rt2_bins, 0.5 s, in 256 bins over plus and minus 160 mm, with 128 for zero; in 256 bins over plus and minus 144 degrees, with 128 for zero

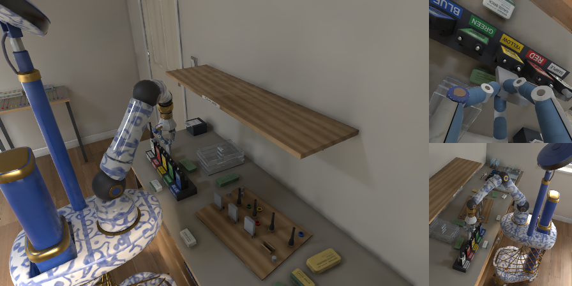R 412 344 212, 0 7 -100, 2 100 7, 9, tips 0 -9 144, 12 6 146, -13 7 146. Base. Camera 14 -806 915, 43 74 -51, 86 -52 -2

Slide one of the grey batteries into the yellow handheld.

0 127 128 104 128 128 128 237 128 128 128 128 129 128 128 128 127 128 128 128
